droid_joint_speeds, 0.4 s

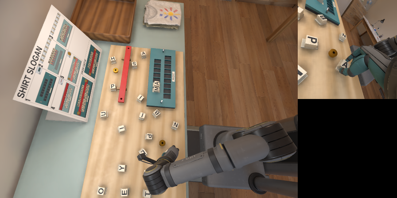R joints -13 20 9 99 -16 96 162, 375 64 45, 0 0 -100, -71 -70 0, 11, tips 13 21 104, 13 53 105, 5 36 59. Torso joints 359. Base. Camera 500 103 739, -4 -38 -93, -100 -7 7

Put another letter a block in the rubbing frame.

[0.15, -0.29, -0.06, 0.01, -0.32, 0.07, -0.70, 1.00, 0.000, -0.003, 0.000, 0.000, 0.000, 0.000, 0.000, 0.001, -0.011, 0.000, 0.000, 0.000, 0.000]
